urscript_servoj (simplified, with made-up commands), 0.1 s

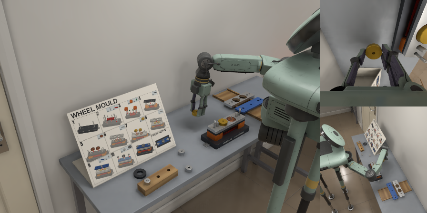R joints 67 104 -80 116 -70 88 140, 651 -26 109, 1 11 -99, -100 -1 -1, 42. Torso joints 618. Base. Camera -223 896 865, 67 -54 -50, -62 -78 0
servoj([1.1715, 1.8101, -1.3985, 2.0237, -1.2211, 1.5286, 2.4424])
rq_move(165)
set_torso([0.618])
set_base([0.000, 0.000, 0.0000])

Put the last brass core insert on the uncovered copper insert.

servoj([1.3339, 1.8131, -1.3284, 2.1181, -1.1667, 1.5632, 2.4005])
rq_move(182)
